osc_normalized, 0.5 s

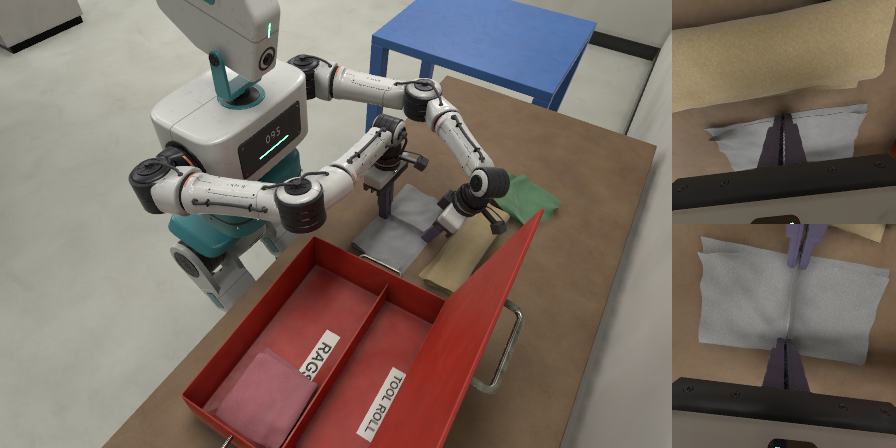R 369 151 15, 7 0 -100, -4 -100 0, 2. L 499 146 17, -37 1 -93, -4 -100 0, 4. Base. Camera 715 -578 904, -37 53 -76, 82 57 1

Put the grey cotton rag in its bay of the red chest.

[0.000, -0.001, 0.100, 0.000, 0.000, 0.000, 0.96, 0.000, 0.000, 0.094, 0.000, 0.000, 0.000, 0.96, 0.000, 0.000, 0.000]
